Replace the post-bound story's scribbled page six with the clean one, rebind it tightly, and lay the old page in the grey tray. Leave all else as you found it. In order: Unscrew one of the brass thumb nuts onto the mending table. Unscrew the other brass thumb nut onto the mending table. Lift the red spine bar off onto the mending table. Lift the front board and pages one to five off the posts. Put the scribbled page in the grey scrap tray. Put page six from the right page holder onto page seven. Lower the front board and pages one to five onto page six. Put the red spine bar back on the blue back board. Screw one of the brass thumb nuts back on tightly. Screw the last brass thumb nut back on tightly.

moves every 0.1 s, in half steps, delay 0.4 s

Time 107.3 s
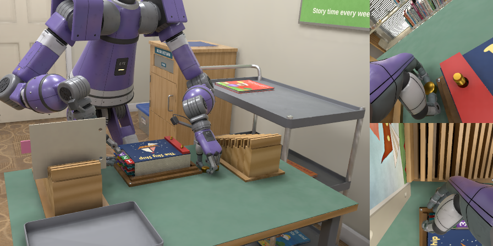C518 R452609505586550489450587506027t515526624i521568625m504568625r488569622e364576551 L522633534500600500448500585011t517472606i518436608m506455563r490457556e520583631

Lt500497499i500504499m500500499
Lt500499500i500501500m500500499
Lt500501500i500499500
Lt500502500i500498500
Lt500503500i500498500
Lt500503500i500497500
Lt499506500i499493500m500501503r500501503
Lt499506501i499492501m500500506r501501505
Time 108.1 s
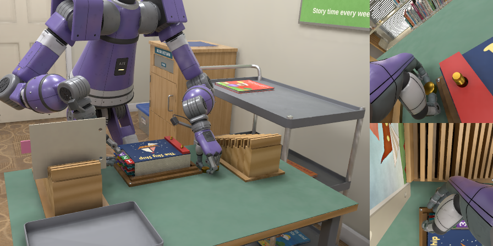C518 R452610505586550489450587506027t515526624i521568625m504568625r488569622e364576551 L522633534500600499448501585012t517472607i518435608m506455563r489457556e519583631

Lt499506500i499493501m500500506r501501505
Li499495501m500500506r500501505
Lm500501505r500501504
Lt500499500i499500501m500501505r500502504
L502490499t501494499i501506499m500501501r500501501
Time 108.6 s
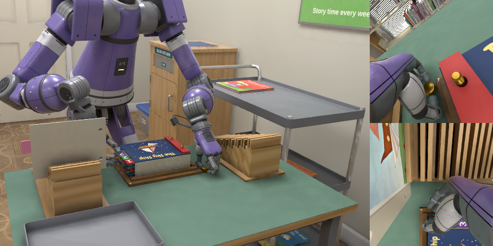C518 R452610505586550489450587506027t515526624i521568625m504568625r488569622e364576551 L522633534500600500448500585020t517478606i517429607m506456566r489458559e519583631

L500466500500504500500t501486497i502513496m500500497r500500498
L500436500500506500500t502481494i504519492m500500497r500500497
L500414500500508500500t500503501i499496502m500500502r500500502
L497406499500514500500m500500502e537472491
L491406504501526502500i497487505m500500503
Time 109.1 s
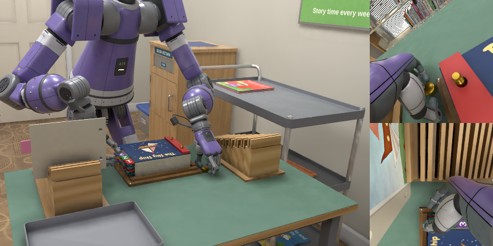C518 R452610505586550489450587506027t515526624i521568625m504568625r488569622e364576551 L522632534500600500448500585022t516480606i517428607m506456574r490460565e519583631

L482426509503540501500
L472460516503554501500
L464490519501566502500
L461502520501572502500
L463502519501572502500
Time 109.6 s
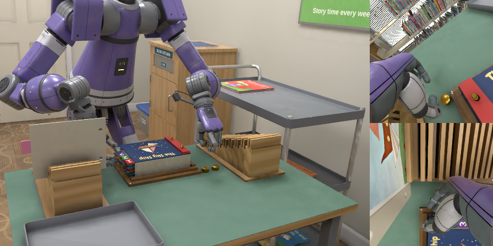C518 R452610505586550489451587506027t515526624i521568625m504568625r488569622e364576551 L522613534501600499456501590017t517476606i517431607m507457573r490460566e528577630

L463502519501570502500
L463504519501570502500
L463504519501568502500
L463502519501568502500
L463502519501570502500
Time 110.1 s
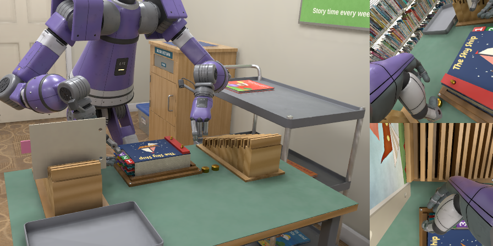C518 R452610505586550489450587506027t515526624i521568625m504568625r488569622e364576551 L512606539501600500517500599021t517478606i517428608m506457574r490460566e536570634

L464508519501566502500
L472524516501552502500
L480538510500536500500
L489544504500518500500
L498538501
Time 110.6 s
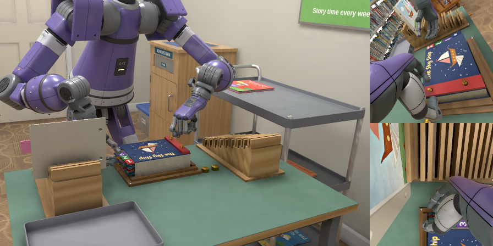C518 R452610505586550489450587506027t515526624i521568625m504568625r488569622e364576551 L502606545501600500573500568021t517478606i517428608m507457574r490460566e539566630

L500526500
L500516500
hold
hold
Lt500499500i500501501
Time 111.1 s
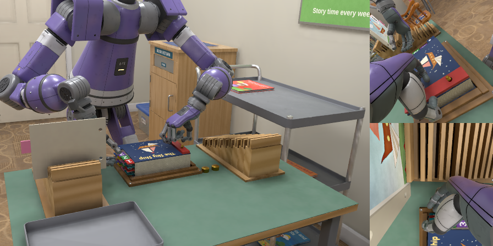C518 R452610505586550489450587506027t515526624i521568625m504568625r488569622e364576551 L497615547500600500589500545021t517478606i517428608m507457574r490460566e537568627

Lt500495500i500504501
hold
Li500505500
Lt500498500i500505500
hold
Lt500503500i500500501
